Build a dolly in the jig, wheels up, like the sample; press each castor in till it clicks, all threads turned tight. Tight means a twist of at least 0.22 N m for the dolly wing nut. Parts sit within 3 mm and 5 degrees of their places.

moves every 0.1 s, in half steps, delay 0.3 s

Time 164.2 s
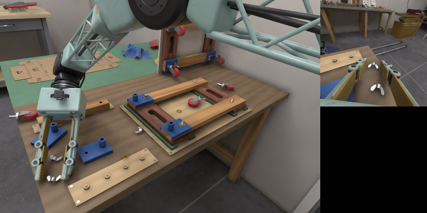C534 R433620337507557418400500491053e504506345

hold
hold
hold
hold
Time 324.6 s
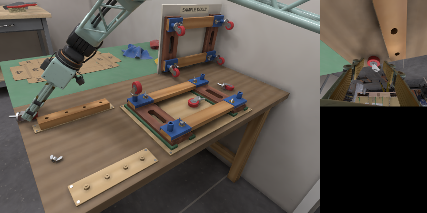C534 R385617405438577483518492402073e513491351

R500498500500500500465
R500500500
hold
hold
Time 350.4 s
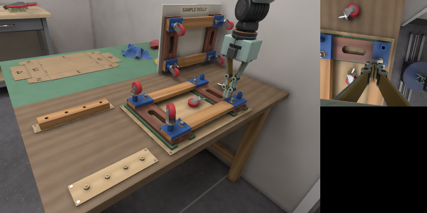C534 R584604441500600499561499420000e601426371

R537500471
R526500457
R504500453
R483500453
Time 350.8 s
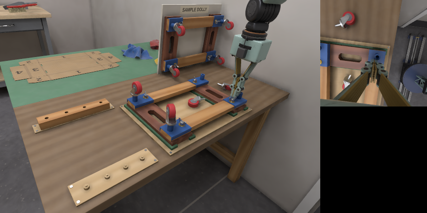C534 R594604439499600500560500420000e607424371

R467500463
R457498474
R454500493
R453502510
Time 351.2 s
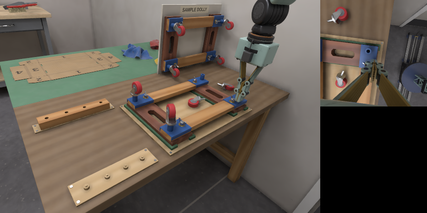C534 R593604431499600501560501420000e607421367

R463502529
R474500543
R495500546
R514502547
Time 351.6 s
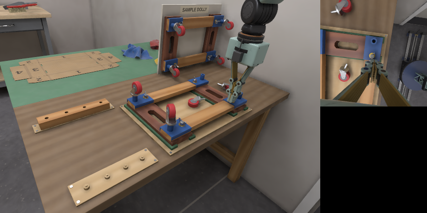C534 R582604431501600500560499420000e599422367

R532502539
R542500528
R546500507
R546500489
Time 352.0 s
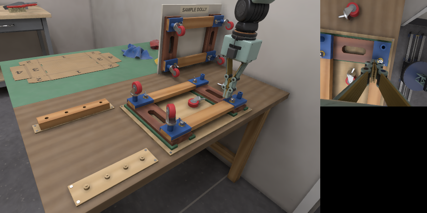C534 R584604441500600499561499420000e601426371

R539500472
R527498460
R506500452
R488500452
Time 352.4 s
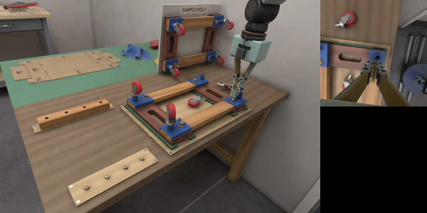C534 R593604440499600500560500420000e607424371

R471500461
R458500472
R453500492
R453502508
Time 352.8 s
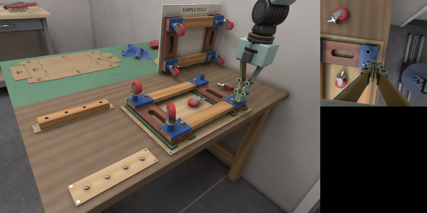C534 R592604430499600501560501420000e606420367

R467500512
R485500508
hold
R500500500
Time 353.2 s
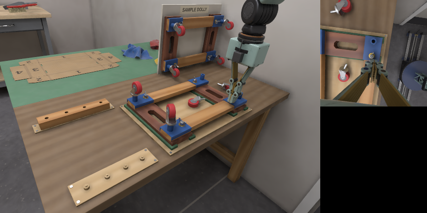C534 R584604430501600500560499420000e600421366

hold
R496500509
R490502520
R489502521
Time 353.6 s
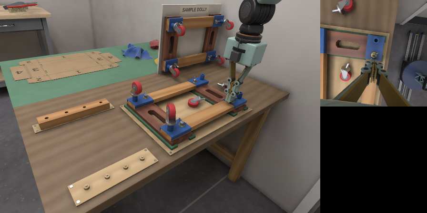C534 R583604430500600500561500420000e599422367

R493500514
R498492508
R500480504502500501530
R511478501502520501500
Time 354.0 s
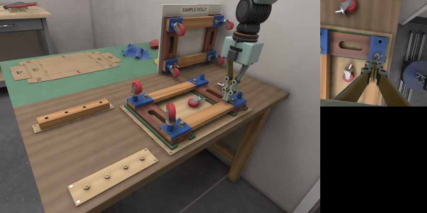C534 R581604434500600499561499420000e598423368

R525488504500550500500
R532496507500566500500
R533496505500570500500
R523496503500570500500
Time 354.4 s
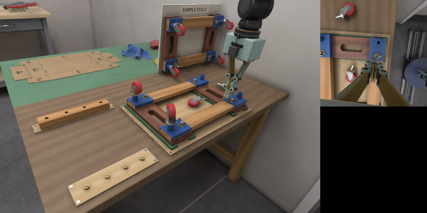C534 R582601434500600500551500414002e599421366

R510500503500570500500
R500502500498570499500
R499500497498568499500
R500508500500548500500
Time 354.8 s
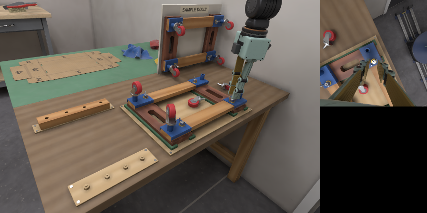C534 R588600436499600500500500400030e604420367

R500518500500520500482
R500520500
hold
hold
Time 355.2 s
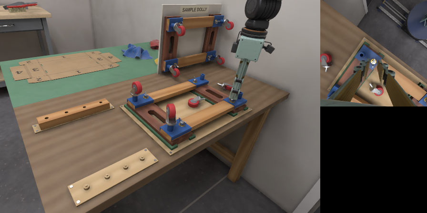C534 R588602435499600500458499409030e604422368

hold
hold
hold
R500500500500522500500
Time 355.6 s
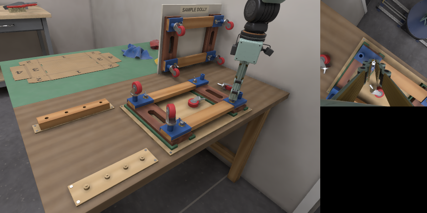C534 R588603435499600500459499409012e604423369

R500502500500552500500
R500502500500568500500
R500502500500570500500
R500500500500570500500
R499500502500572500500
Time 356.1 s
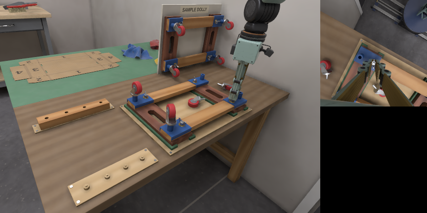C534 R588603435499600500437499422012e604423369

R499500502500572500500
R500500500500572500500
R502500501500572500500
R502500501500570500500
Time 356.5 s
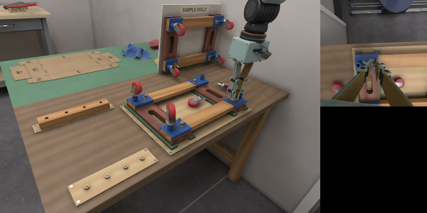C534 R588604435499600500406500466013e603423369

R499500502500550500500
R500500500500522500500
hold
hold
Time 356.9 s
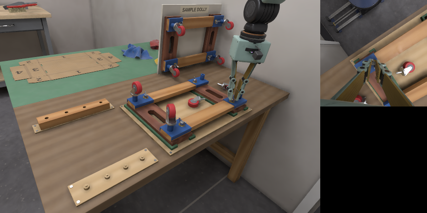C534 R588604435500600500401500517015e603423368

R502500501500504500511
hold
hold
hold
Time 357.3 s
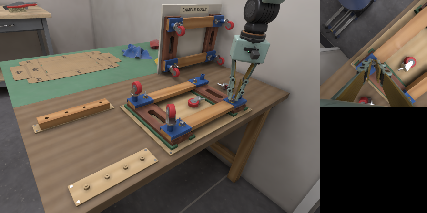C534 R588604435500600500402500521015e603423369

hold
hold
R496476500500502500500
R491456500503504499507
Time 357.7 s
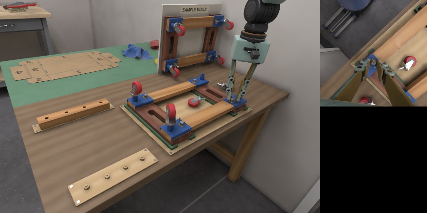C534 R588604435500600500403500522026e603423369

R471454499510516498500
R453470501517528497512
R446482500518530496500
R451492500516528495500
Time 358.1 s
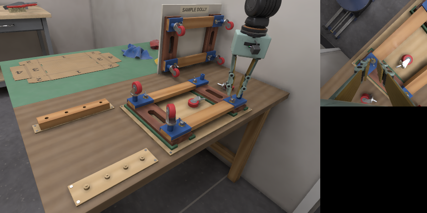C534 R587597436500600502403499525032e603419366

R454504502516526495504
R457508501514526494500
R460506500514526494505
R457508501515524492500
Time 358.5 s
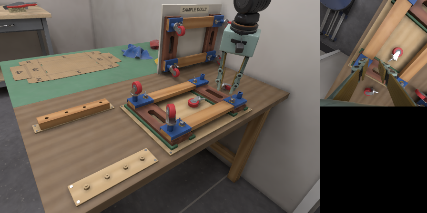C534 R574595436506599516412498548043e592415358

R458508499513524491506
R453508499514526489500
R451510500515528488500
R444510501518532487509
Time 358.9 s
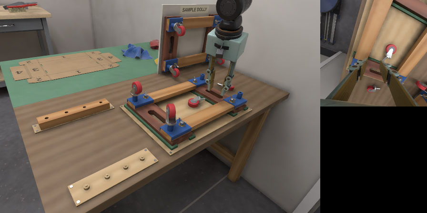C534 R567596436514596523421497562051e583416356

R432512502521540481500
R421516501521546477508
R417518501518548473500
R422516499516544472503
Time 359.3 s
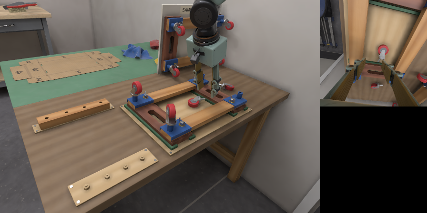C534 R553598436531591529441495580063e563425354

R437514497513534478500
R457510496509524482500
R480506499504512491500
R494504499
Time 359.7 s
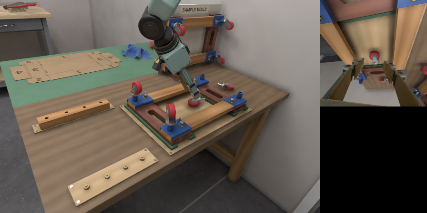C534 R536602436556580524468494595074e540446354

hold
hold
R515522505500502500500
R530540511500504500500
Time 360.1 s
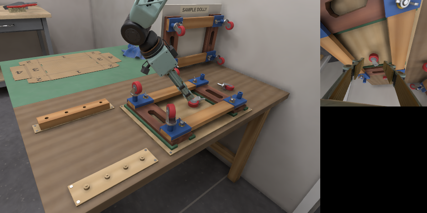C534 R534602435560577522473493596074e536452355

R540556518
R542554514500502500500
R532540512
R522526509
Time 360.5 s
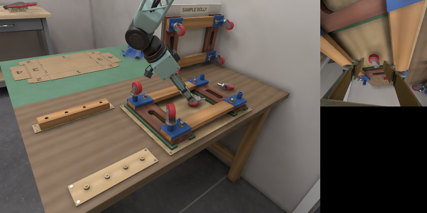C534 R539610438561577521475493597074e538456359

R512512504
hold
hold
R498498499500500500464
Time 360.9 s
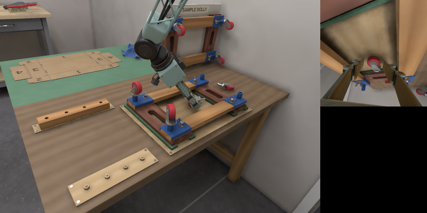C534 R545616440561577521476493597074e539460363

hold
hold
hold
hold
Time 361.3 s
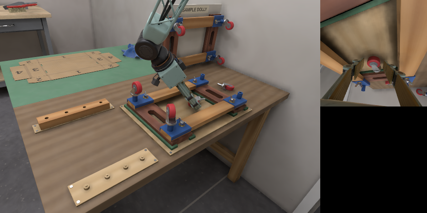C534 R544616439561577521476493597064e539460363

hold
hold
hold
R500478500
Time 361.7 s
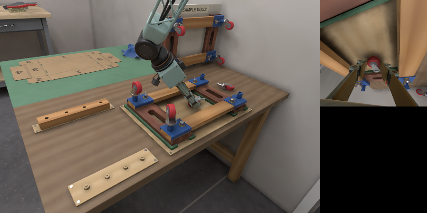C534 R544616439561577521476493597048e539460362

R500450500
R501418498
R501398503499500502500
R507388513496502512500
R514394525493502523500
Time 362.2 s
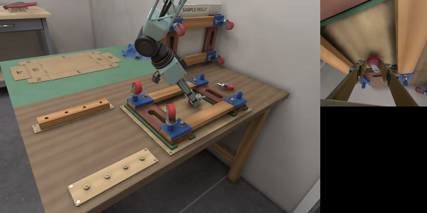C534 R544609439561577521475493597048e541452360

R524422541486500540500
R530450556485500553500
R532476561485500557500
R529490557486498558500
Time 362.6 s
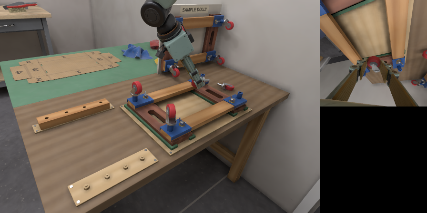C534 R546586443551584519476493597048e556432356

R528498552489498553500
R527500549489498548500
R525500548487498547500
R526500551487498547500
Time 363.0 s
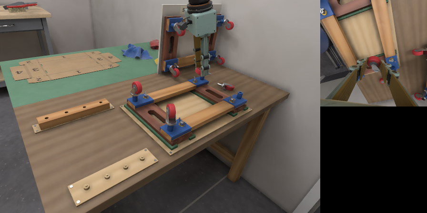C534 R553582455514599509478495597048e581425363

R528500552487498552500
R528502555486498555500
R530502560486498560500
R532502561485496562500
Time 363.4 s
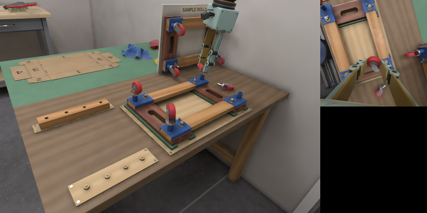C534 R558581465481598498478497597048e600431374

R529504557486496558500
R526506551487498552500
R523510543488500546500
R520516535491500540500
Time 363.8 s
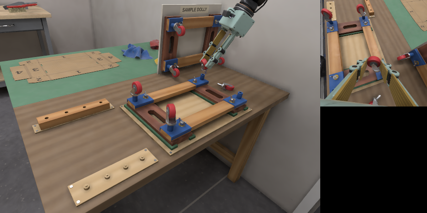C534 R563581475449585488476500597048e616446386

R516522526493500532500
R508518515
R502508505498502508500
hold
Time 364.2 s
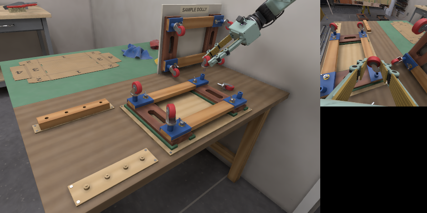C534 R569583485424562479473500596048e633477400

hold
R500502500
R499504502
R499508502
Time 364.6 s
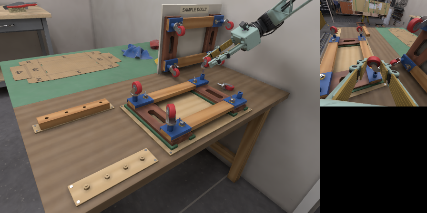C534 R569585487421557478474500596048e634480401

R500510500
R500512500
R502512501
R502510501
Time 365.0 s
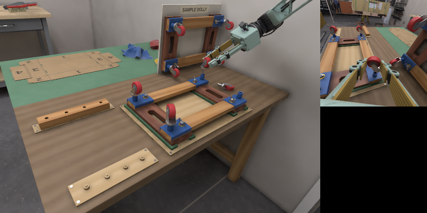C534 R569585487421557478473500596048e634481401

R500512500
R500500500
hold
hold
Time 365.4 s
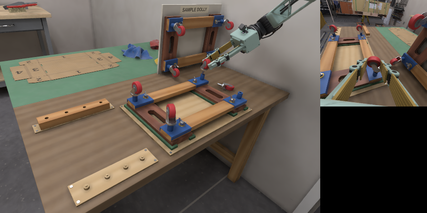C534 R569587487421556478473500596048e634483402

hold
hold
hold
hold
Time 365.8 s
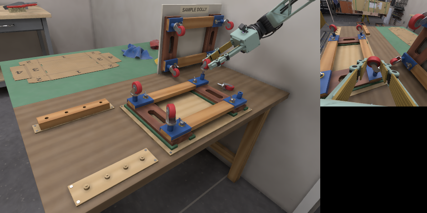C534 R569587487421557478474500596048e634482402

R500502500
R500504500
hold
R500506500500500500500
hold
